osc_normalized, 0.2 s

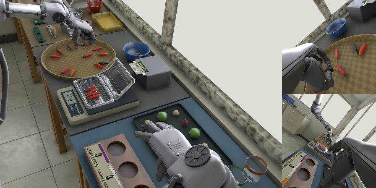R 350 -156 887, 0 50 -86, 0 86 50, 96, tips 15 -12 123, 26 105 124, 5 106 125, -16 106 122, -40 102 103. L 418 539 788, 1 1 -100, -100 -1 -1, 1, tips 15 -34 108, 22 -55 110, 5 -45 65, -12 -41 58, -27 -39 53. Base. Camera 108 -492 1432, 39 65 -65, 88 -47 6

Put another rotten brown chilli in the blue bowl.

[0.000, 0.000, 0.000, 0.000, 0.000, 0.000, -1.00, 0.000, 0.000, 0.000, 0.000, 0.000, 0.000, 0.000, 0.000, 0.000, 0.000, 0.000, 0.000, 0.000, 0.000, 0.000, 0.235, -0.123, 0.110, 0.000, 0.000, 0.000, 0.99, 0.000, 0.000, 0.000, 0.000, 0.000, 0.000, 0.000, 0.000, 0.000, -0.001, -0.006, -0.007, -0.002, -0.007, -0.007, 0.000, 0.000, 0.000]
